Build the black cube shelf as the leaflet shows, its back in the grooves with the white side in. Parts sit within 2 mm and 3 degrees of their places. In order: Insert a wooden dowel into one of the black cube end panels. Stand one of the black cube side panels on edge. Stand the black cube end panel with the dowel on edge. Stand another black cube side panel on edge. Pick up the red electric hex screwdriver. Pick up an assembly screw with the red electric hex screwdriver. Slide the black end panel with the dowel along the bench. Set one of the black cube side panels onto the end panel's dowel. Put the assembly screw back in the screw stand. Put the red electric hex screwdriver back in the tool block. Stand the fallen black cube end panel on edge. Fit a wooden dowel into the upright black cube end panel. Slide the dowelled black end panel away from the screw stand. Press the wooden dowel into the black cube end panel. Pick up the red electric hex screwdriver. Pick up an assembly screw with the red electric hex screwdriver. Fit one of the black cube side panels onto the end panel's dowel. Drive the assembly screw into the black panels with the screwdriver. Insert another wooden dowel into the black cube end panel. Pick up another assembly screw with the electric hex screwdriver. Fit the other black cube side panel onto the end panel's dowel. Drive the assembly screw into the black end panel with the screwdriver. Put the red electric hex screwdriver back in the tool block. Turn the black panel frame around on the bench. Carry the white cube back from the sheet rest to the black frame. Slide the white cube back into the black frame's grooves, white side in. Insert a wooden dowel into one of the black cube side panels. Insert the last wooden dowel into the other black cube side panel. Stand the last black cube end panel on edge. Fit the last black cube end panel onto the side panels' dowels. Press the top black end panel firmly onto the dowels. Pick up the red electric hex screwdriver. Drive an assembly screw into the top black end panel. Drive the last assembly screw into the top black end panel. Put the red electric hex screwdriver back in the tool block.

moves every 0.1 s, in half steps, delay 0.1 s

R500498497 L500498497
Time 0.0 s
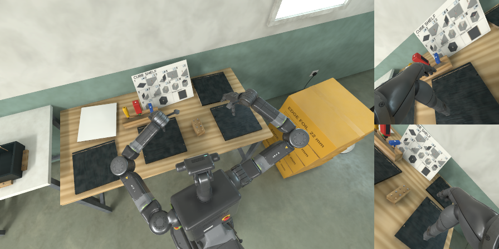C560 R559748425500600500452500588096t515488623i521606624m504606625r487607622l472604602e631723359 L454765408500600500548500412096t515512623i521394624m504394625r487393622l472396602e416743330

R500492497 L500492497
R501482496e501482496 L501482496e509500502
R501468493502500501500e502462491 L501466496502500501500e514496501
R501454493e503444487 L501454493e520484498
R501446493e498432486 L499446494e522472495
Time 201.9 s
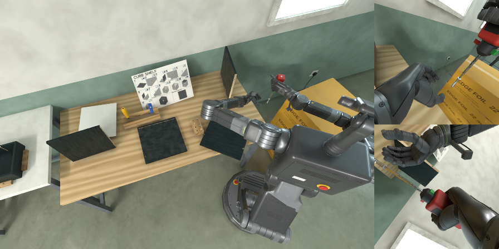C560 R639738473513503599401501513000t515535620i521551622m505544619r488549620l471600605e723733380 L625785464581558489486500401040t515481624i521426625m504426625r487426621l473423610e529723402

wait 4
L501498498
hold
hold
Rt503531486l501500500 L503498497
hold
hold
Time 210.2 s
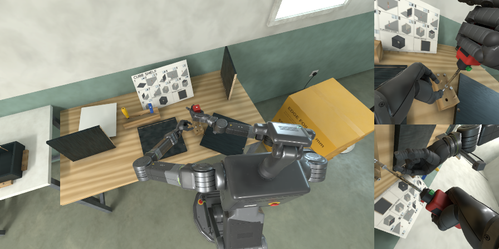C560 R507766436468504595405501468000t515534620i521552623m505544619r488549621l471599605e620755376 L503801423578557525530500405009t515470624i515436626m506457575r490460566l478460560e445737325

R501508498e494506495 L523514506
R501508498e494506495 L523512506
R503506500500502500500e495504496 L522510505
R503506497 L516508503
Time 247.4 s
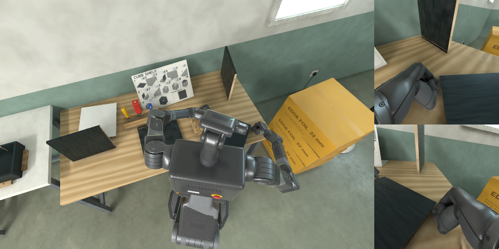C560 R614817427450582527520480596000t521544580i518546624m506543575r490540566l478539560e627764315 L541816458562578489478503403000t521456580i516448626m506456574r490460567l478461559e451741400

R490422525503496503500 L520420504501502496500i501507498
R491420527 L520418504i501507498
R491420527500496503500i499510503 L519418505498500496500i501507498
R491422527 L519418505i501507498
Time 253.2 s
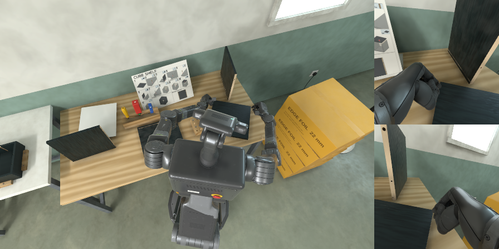C560 R620809467461577550535463586000t521544580i517548625m506543575r490540566l478539560e613763349 L545809483560575527529511405000t521456580i518452625m506456574r490460567l478461559e469744399

R507538498 L487538507
R501536498 L493538502
R491530498 L501528498
R484516500 L509514495
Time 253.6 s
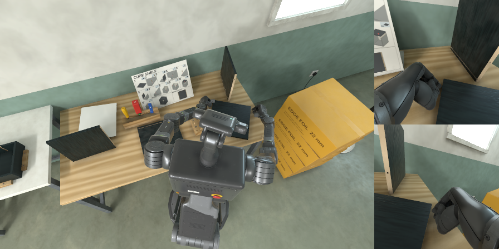C560 R622816467463578550536463586000t521544580i517548625m506543575r490540566l478539560e609763352 L543816484559576528530511405000t521456580i518452625m506456574r490460567l478461559e474747396

R484504500 L511504493
R489496501
L507498495
hold
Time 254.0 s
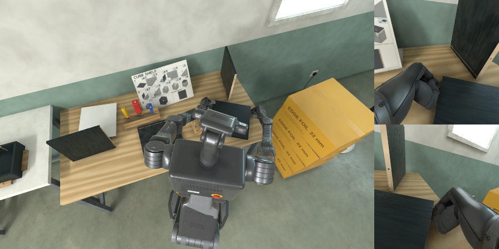C560 R620818467463579550536463586000t521544580i517549625m506543575r490540566l478539560e607764353 L544818484559576529531512406000t521456580i517451625m506456574r490460567l478461559e478749394

hold
Ri500499500 Li500501499
R486496502 L509498495i500502499
R482496503 L513498493i499501500
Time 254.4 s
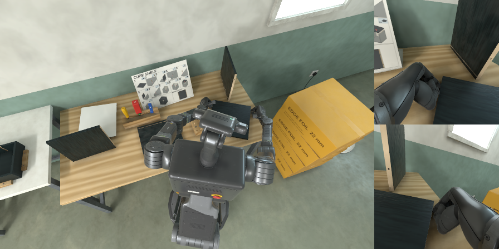C560 R620818467463579550536463586000t521544580i517548625m506543575r490540566l478539560e607764353 L544818484559576529531512406000t521456580i517451625m506456574r490460567l478461559e478749394

R479496504 L516498493i499498501
R476496504 L520498491i499500500
R476496504 L522498492i500503499
R473496504i500498499 L522500492
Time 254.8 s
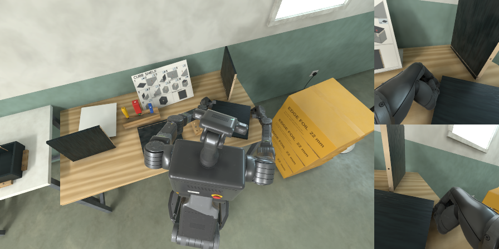C560 R620818467464579550536462585000t521544580i517549625m506543575r490540566l478539560e607764353 L544818484558576529531512406000t521456580i517448626m506456574r490460567l478461559e479749394

L523500490i501507498
hold
Ri501497499 Li501506498
Li501508497
Li501509497
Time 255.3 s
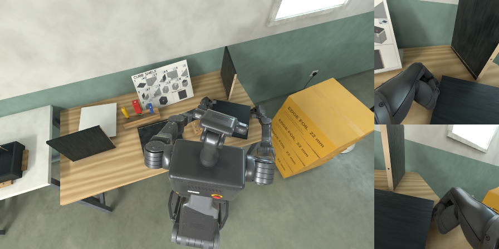C560 R620818467465579550537462585000t521544580i517548625m506543575r490540566l478539560e607764353 L544818485558576530532512406000t521456580i516448626m506456574r490460567l478461559e480748394

Li501510497
R473496504
L525498484
Li502511496
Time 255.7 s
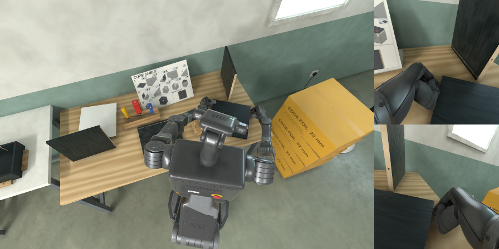C560 R620818467465579550537462585000t521544580i517548625m506543575r490540566l478539560e607764353 L544818485558576530532512406000t521456580i517449626m506456574r490460567l478461559e480748394

R471496505 L527500486
Li502512496
Li502512496
Li502513495
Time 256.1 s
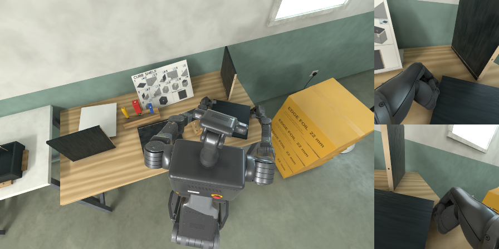C560 R620818467465579550537462585000t521544580i517548625m506543575r490540566l478539560e607764352 L544818485558576530532513406000t521456580i517449626m506456574r490460567l478461559e480748394

Li502514495
hold
Li503515494
Ri500499499
R473492504 L529494483i503515494
R472486503 L532484482i500516493
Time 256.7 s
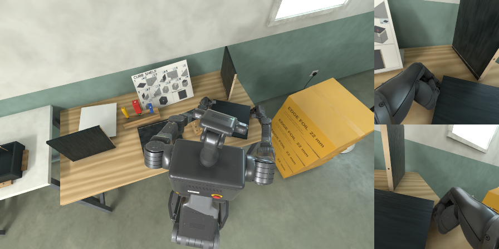C560 R620818467465579550537462585000t521544580i517548624m506543575r490540566l478539560e607764352 L543819485557576530533513406000t521456580i519450626m506456574r490460567l478461559e480749394

R470476502 L536470480
R468466502 L538460479i497513494
R469458500 L533456478
R469456500 L528456479
